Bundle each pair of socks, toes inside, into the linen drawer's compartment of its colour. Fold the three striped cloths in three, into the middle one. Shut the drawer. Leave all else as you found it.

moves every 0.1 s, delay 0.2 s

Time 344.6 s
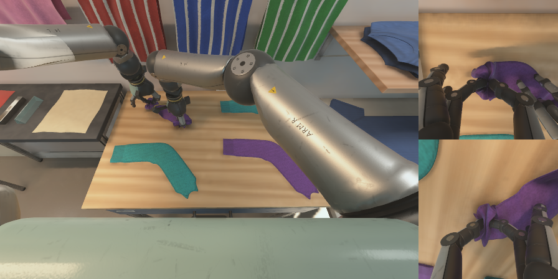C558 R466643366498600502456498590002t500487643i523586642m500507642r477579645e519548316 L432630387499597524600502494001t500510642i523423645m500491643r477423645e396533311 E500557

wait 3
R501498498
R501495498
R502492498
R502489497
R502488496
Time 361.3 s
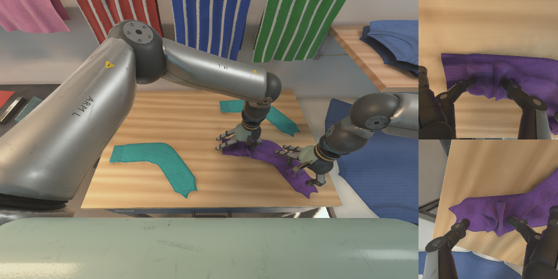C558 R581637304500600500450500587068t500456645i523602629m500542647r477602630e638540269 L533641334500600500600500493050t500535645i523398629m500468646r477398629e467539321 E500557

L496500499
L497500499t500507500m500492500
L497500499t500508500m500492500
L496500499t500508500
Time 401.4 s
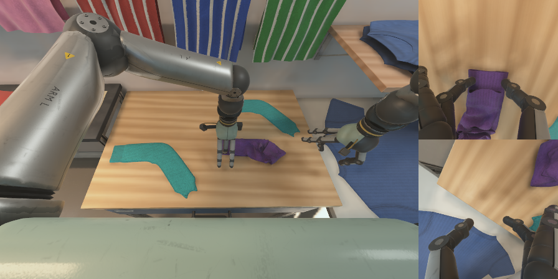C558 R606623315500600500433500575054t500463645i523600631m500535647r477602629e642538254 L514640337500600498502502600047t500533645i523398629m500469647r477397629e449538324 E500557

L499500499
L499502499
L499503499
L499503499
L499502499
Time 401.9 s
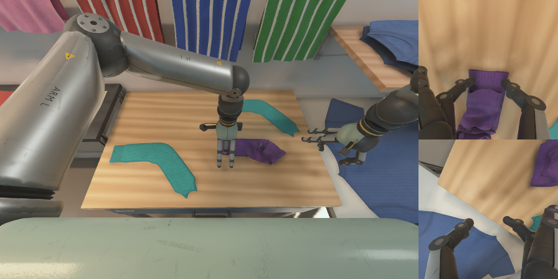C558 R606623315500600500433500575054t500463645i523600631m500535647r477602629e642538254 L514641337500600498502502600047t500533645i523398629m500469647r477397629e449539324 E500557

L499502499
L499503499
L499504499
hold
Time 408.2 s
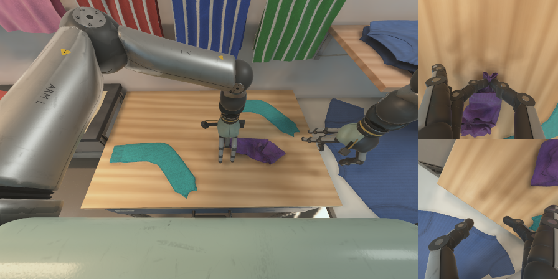C558 R606623315500600500433500575054t500463645i523600631m500535647r477602629e642538254 L516635337500600498502502600000t500512642i523416643m500494643r477422645e449535324 E500557

L506488498
L507488499
L507489499e509491497
L508490498e510489496
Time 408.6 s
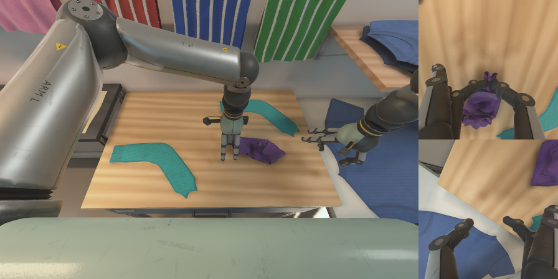C558 R606623315500600500433500575054t500463645i523600631m500535647r477602629e642538254 L518630336500600498502502600000t500512642i523416643m500494643r477422645e451532323 E500557

L509490498e512488495
L509490498e512489495
L510490499
L509492498
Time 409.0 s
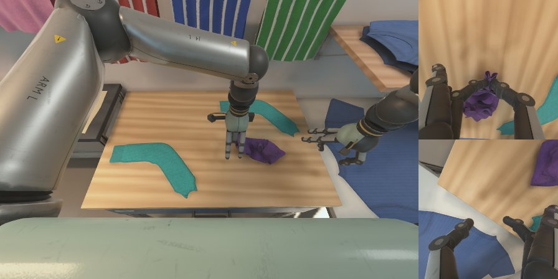C558 R606623315500600500433500575054t500463645i523600631m500535647r477602629e642538254 L522626336500600498502502600000t500512642i523416643m500494643r477422645e456527321 E500557

L507493499
L505495499
hold
hold
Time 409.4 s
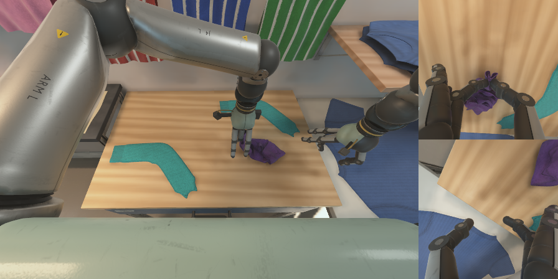C558 R606623315500600500433500575054t500463645i523600631m500535647r477602629e642538254 L526623336500600498502502600000t500512642i523416643m500494643r477422645e459526320 E500557

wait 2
L500498499
L502497499500501499500
L505494498500502498500
L507492498500502498500
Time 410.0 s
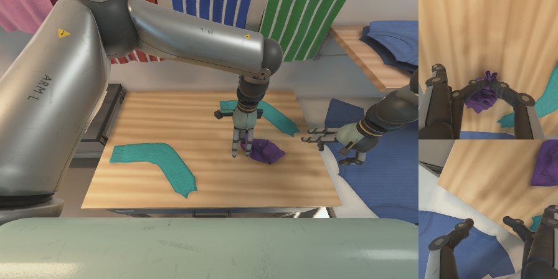C558 R606623315500600500433500575054t500463645i523600631m500535647r477602629e642538254 L527622336500600498502502600000t500512642i523416643m500494643r477422645e459526320 E500557

L510491498501503498500
L513491498501503498500
L514491497500504497500
L514492496500504497500
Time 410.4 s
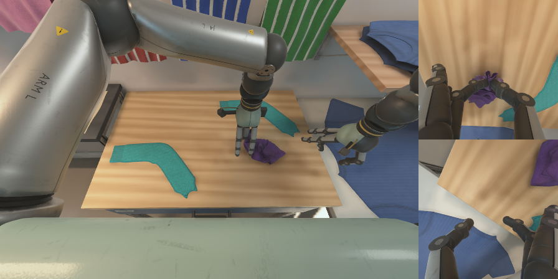C558 R606623315500600500433500575054t500463645i523600631m500535647r477602629e642538254 L531619336503600499506501600000t500512642i523416643m500494643r477422645e461524319 E500557

L514493496501504497500
L514494496501504497500
L514497496500504497500
L515499495499505496500
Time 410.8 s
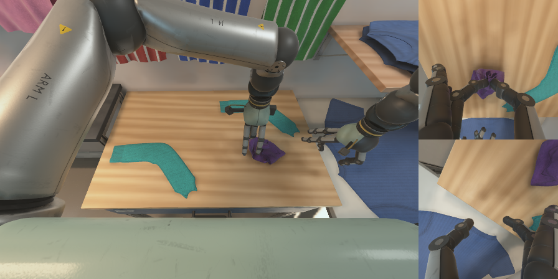C558 R606623315500600500433500575054t500463645i523600631m500535647r477602629e642538254 L538616334507600499512500599000t500512642i523416643m500494643r477422645e464523318 E500557

L515500495499505496500
L515501494500505497500
L515501493500506497500
L516502493499506496500
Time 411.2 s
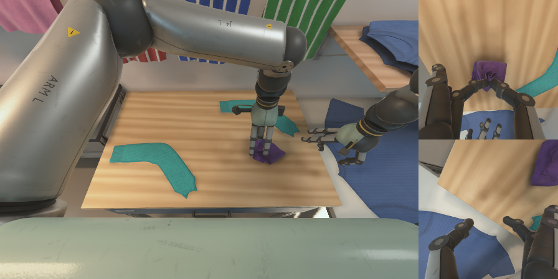C558 R606623315500600500433500575054t500463645i523600631m500535647r477602629e642538254 L545616333511599497519500598000t500512642i523416643m500494643r477422645e467525317 E500557

L515502493499505496500
L515503493499505496500
L514503494500506497500
L514503493500506497500
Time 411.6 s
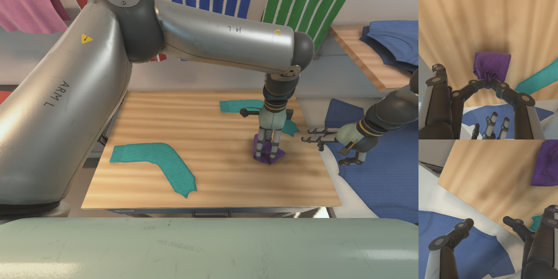C558 R606623315500600500433500575054t500463645i523600631m500535647r477602629e642538254 L552617330516599495527500596000t500512642i523416643m500494643r477422645e470527317 E500557

L513503492499505497500
L512504493499505497500
L512506493499505496500
L512508493499505496500
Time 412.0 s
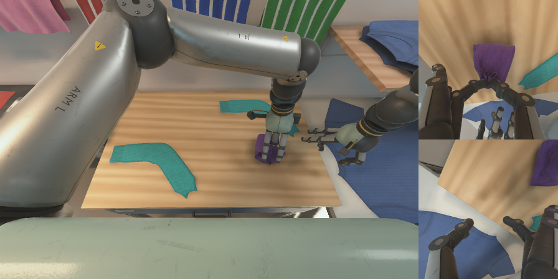C558 R606623315500600500433500575054t500463645i523600631m500535647r477602629e642538254 L558619328520598492535500594000t500512642i523416643m500494643r477422645e474529316 E500557

L511509493499505497500
L511510493499505497500
L510510493499505497500
L509511493499505497500
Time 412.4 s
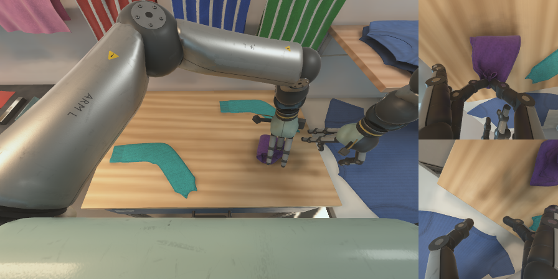C558 R606623315500600500433500575054t500463645i523600631m500535647r477602629e642538254 L564623325524597489542500591000t500512642i523416643m500494643r477422645e477533315 E500557

L507510493499504498500
L506508495499503498500
L504505496500502498500
L502503497500502499500
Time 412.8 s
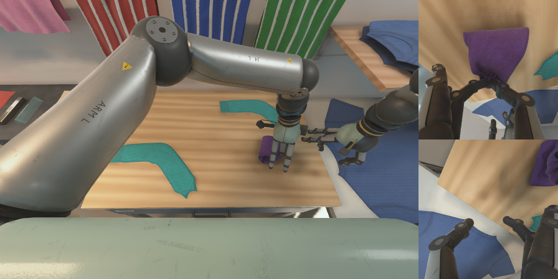C558 R606623315500600500433500575054t500463645i523600631m500535647r477602629e642538254 L568628322526596486548500588000t500512642i523416643m500494643r477422645e480537315 E500557

L500501498
hold
hold
hold
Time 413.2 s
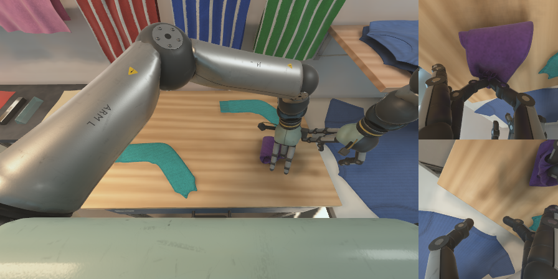C558 R606623315500600500433500575054t500463645i523600631m500535647r477602629e642538254 L570630322527595485550500587000t500512642i523416643m500494643r477422645e480538314 E500557

L500499499
L501501498499500499500
L503503496499501498500
L505503496499501497500
L505504496498501497500
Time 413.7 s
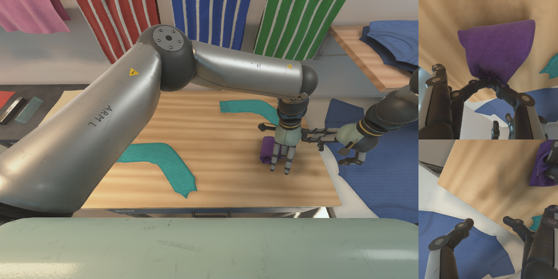C558 R606623315500600500433500575054t500463645i523600631m500535647r477602629e642538254 L570630322527595484550500586000t500512642i523416643m500494643r477422645e480538315 E500557

L505505495498501497500
L505505495498501497500
L504505496499501497500
L503506496499501497500
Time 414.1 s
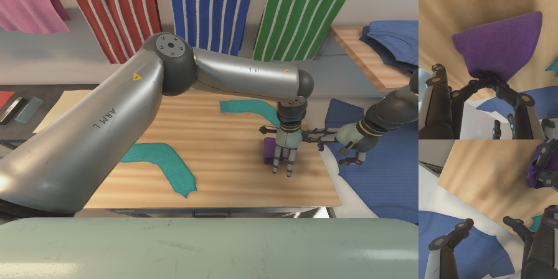C558 R606623315500600500433500575054t500463645i523600631m500535647r477602629e642538254 L573632320531593481552500586000t500512642i523416643m500494643r477422645e480541315 E500557

L503505496499501497500
L504505497e503515500
L503506497e504523498
L504506496e505532496
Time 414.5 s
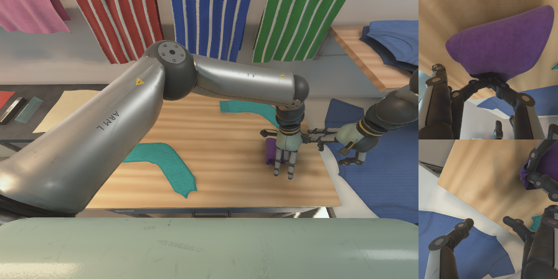C558 R606623315500600500433500575054t500463645i523600631m500535647r477602629e642538254 L575635319535591479553500585000t500511642i523416643m500494643r477422645e480546315 E500557

L501505496e503534496
L499505496e501523496
L498503498
L499501498
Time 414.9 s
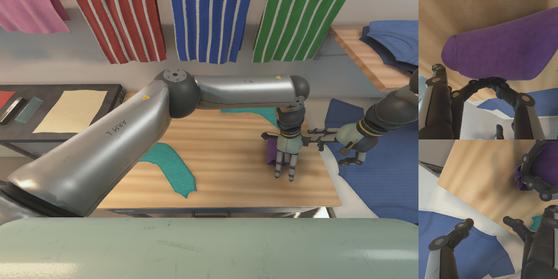C558 R606623315500600500433500575054t500463645i523600631m500535647r477602629e642538254 L576638318535591479553500585000t500511642i523416643m500494643r477422645e481558315 E500557

hold
hold
hold
hold
hold
